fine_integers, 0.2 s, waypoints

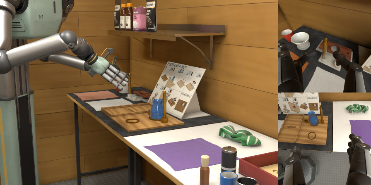R 550 -98 1055, 44 55 -71, 79 -62 1, 126, tips 0 -75 145, 23 74 147, 0 74 147, -23 74 147. L 282 615 959, 33 82 -46, 93 -38 -1, 45, tips 0 32 145, 23 -100 131, 0 -31 147, -23 -101 131. Base. Camera 1241 -1574 1333, -36 91 -20, 93 36 -1
55002,-9828,105524,-23650,-11565,-9827,12610,0,-7532,14509,2303,7368,14672,0,7368,14672,-2303,7368,14672,28190,61527,95901,-18967,-12699,-11415,4528,0,3219,14466,2303,-10007,13147,0,-3079,14677,-2303,-10068,13094,0,0,0

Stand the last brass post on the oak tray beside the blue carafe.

54987,-9815,105524,-23649,-11564,-9826,12610,0,-7528,14510,2303,7360,14675,0,7360,14675,-2303,7360,14675,28686,62441,95367,-18970,-12692,-11421,3605,0,2719,14466,2303,-10300,12953,0,-2581,14677,-2303,-10268,12893,-1,1,1
